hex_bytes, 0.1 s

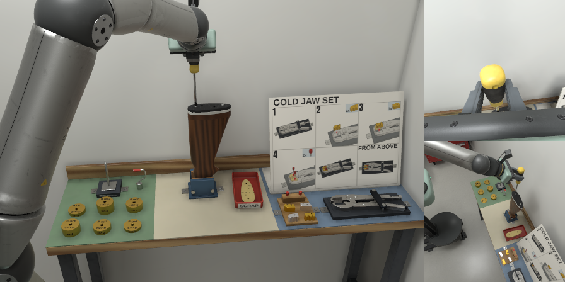R -52 363 1072, -2 54 84, 100 -1 3, 33. Camera 821, -1 51 86, 100 1 0

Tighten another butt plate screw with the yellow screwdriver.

8027FA804741810889FFF
